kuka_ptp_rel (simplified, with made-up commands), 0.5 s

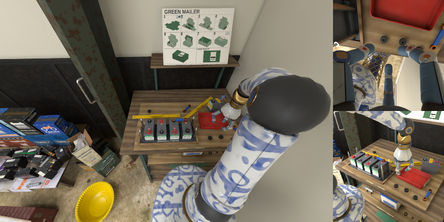R joints 27 12 -4 112 8 58 77, 406 -173 1005, 3 10 -99, -37 -92 -10, 48, tips 0 -39 147, 25 14 147, -24 14 147. Torso joints 526. Base. Camera 19 148 1549, 67 -3 -74, -4 -100 0

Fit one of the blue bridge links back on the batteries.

PTP_REL {A1 8.15, A2 14.35, A3 -4.84, A4 -9.31, A5 -0.77, A6 -5.47, A7 -3.82}
GRIP(5.6)
SET_thumb({thumb_x 0.0, thumb_y 15.4, thumb_z -3.0})
SET_index({index_x -12.9, index_y -7.8, index_z -5.1})
SET_middle({middle_x 11.7, middle_y -7.2, middle_z -5.6})
